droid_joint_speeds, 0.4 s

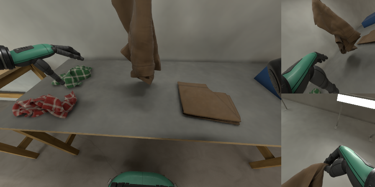R joints 101 24 -43 98 20 -49 48, 597 -2 629, 87 42 -26, 24 10 97, 0, tips 15 36 124, 22 50 125, 5 49 126, -12 47 122, -28 88 110. L joints 84 106 -66 127 123 -30 -25, 469 292 250, 40 -29 -87, -72 50 -49, 96, tips 15 12 123, 21 -106 124, 4 -106 125, -13 -107 122, -28 -104 102. Torso joints 199. Base. Head 3 36. Camera 166 5 446, 69 4 -72, 5 -100 -1

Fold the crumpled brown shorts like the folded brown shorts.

[0.00, 0.00, 0.00, 0.00, 0.00, 0.00, 0.00, 1.00, 0.000, 0.000, 0.000, 0.000, 0.000, 0.000, 0.000, 0.000, 0.000, 0.000, 0.000, 0.000, 0.000, 0.000, 0.000, 0.00, 0.00, 0.00, 0.00, 0.00, 0.00, 0.00, 0.00, 0.000, 0.000, 0.000, 0.000, 0.000, 0.000, 0.000, 0.000, 0.000, 0.000, 0.000, 0.000, 0.000, 0.000, 0.000, 0.000, 0.000, 0.000, 0.000, -0.09, -0.81]
